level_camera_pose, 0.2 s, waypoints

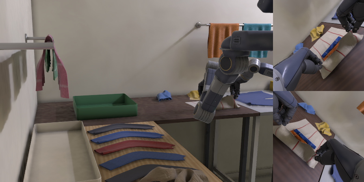R 611 390 1858, -2 100 5, -47 -5 88, 0, tips 14 40 125, 22 51 126, 4 47 125, -13 47 121, -27 49 109. L 433 391 1803, -1 100 5, 4 5 -100, 0, tips 14 -43 124, 21 -52 126, 4 -47 125, -13 -47 122, -27 -49 109. Base. Camera 468, 0 19 98, 100 0 0
R653597714498600505453495588000t500500500i500500500m500500500r500500500l500500500 L608598701499600505504505400000t500500500i500500500m500500500r500500500l500500500 B500500500

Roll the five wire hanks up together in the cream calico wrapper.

Rt502517494i498491497m500496498 Lt503487495i499511496m500503498l500499500
